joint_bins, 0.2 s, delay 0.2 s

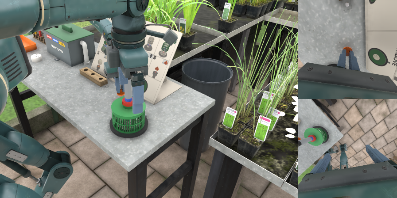R joints -20 136 33 108 -48 81 -144, 397 -273 1077, 0 0 -100, 0 -100 0, 110. L joints 96 30 -109 99 -87 73 -17, 455 107 834, 0 0 -100, 100 9 0, 11. Torso joints 332. Base. Camera 275 -745 1409, 27 77 -58, 95 -32 2

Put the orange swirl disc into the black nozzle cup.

128 128 128 128 128 128 128 255 141 125 139 125 142 144 128 18 128 128 128 128
